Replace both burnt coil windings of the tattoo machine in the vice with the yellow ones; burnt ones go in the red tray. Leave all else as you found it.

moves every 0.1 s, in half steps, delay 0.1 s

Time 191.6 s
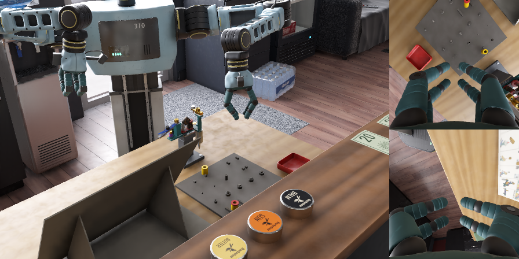C530 R412629531481598492540500408019t519483609i519517609m481517609r481483609e351585562 L535657549508597477400507496015t519516631i519485631m481485631r481515631e568601627

L638554478478428498500
L636554478478428498500
L636556480476428498500
L632562480478432496500
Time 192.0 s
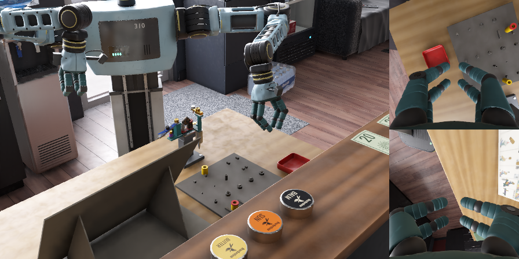C530 R412629531481598492540500408019t519483609i519517609m481517609r481483609e351585562 L560666544520594471412504453015t519516631i519485631m481485631r481515631e569608634

L622572483482446496500
L606578483488464497500
L579574487492480497500
L555562491
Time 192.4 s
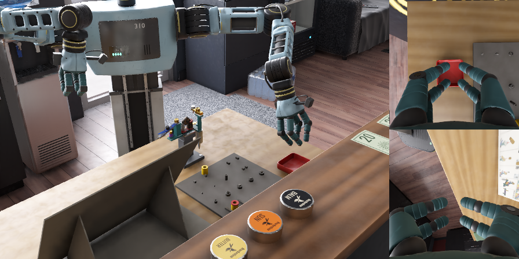C530 R412629531481598492540500408019t519483609i519517609m481517609r481483609e351585562 L577677541527591470426500433015t519516631i519485631m481485631r481515631e569609633

L530540497
hold
hold
L500502502
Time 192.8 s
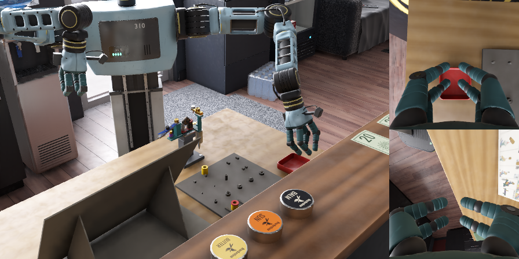C530 R412629531481598492540500408019t519483609i519517609m481517609r481483609e351585562 L582683540529591469427500431015t519516631i519485631m481485631r481515631e569609630

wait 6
L496496502
hold
hold
hold
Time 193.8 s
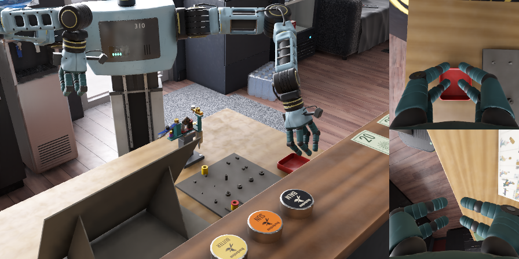C530 R412629531481598492540500408019t519483609i519517609m481517609r481483609e351585562 L582684540529591469427500431015t519516631i519485631m481485631r481515631e569609630

L488478503t500506500i500494500m500494500r500506500
L475458506500502500500t500507500i500492500m500492500r500508500
L453432512502506500500
L432418516504512500500t500503500
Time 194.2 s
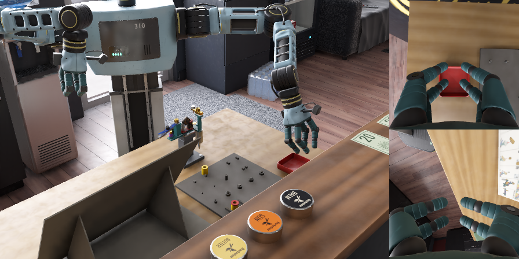C530 R412629531481598492540500408019t519483609i519517609m481517609r481483609e351585562 L579678541529591469427500432027t519522631i519479631m481479631r481521631e569609632

L406416520510530499500
L386422522516548499500
L371434525520562500500
L365440526522568500500
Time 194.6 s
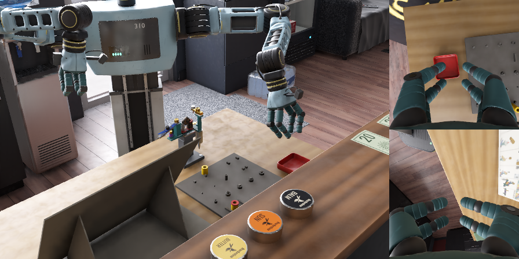C530 R412629531481598492540500408019t519483609i519517609m481517609r481483609e351585562 L563666544523593470414504449029t519523631i519477631m481477631r481523631e569609635

L361444526522570500500
L361446528524570500500
L359446528524570500500
L359448530524570500500
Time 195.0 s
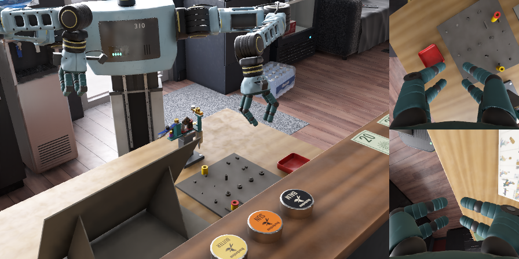C530 R412629531481598492540500408019t519483609i519517609m481517609r481483609e351585562 L541657548513596474401509486030t519523631i519477631m481477631r481523631e569605630

L359448532522572500500
L358450534522570500500
L356454533524570502500e473442417
L355462531524570502500e464440408
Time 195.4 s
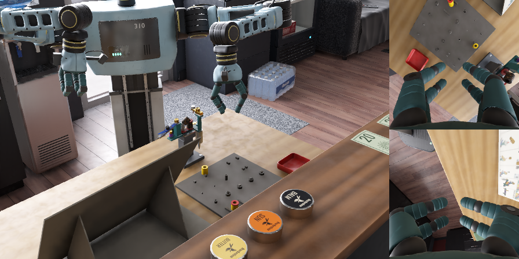C530 R412629531481598492540500408019t519483609i519517609m481517609r481483609e351585562 L519649553505598483404510525030t519523631i519477631m481477631r481523631e567598619

L353474527524570502500e451438399
L353486525522568502500
L359502524522564502500
L371514523520558502500
